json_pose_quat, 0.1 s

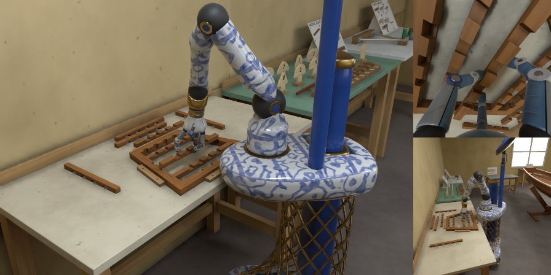R 297 -189 48, 9 -8 -99, 67 -73 12, 61, tips 0 -5 145, 48 28 146, -48 28 146. Base. Camera 472 1311 791, -14 -90 -42, -99 16 -1
{"arm": {"position": [0.297, -0.189, 0.048], "rotation": [0.053, 0.930, 0.362, 0.027], "gripper": 0.061, "thumb": [0.000, -0.005, 0.145], "index": [0.048, 0.028, 0.146], "middle": [-0.048, 0.028, 0.146]}, "base": [0.000, 0.000, 0.000]}

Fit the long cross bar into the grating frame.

{"arm": {"position": [0.294, -0.190, 0.044], "rotation": [0.047, 0.930, 0.363, 0.023], "gripper": 0.047, "thumb": [0.000, 0.006, 0.139], "index": [0.043, 0.019, 0.146], "middle": [-0.042, 0.019, 0.146]}}
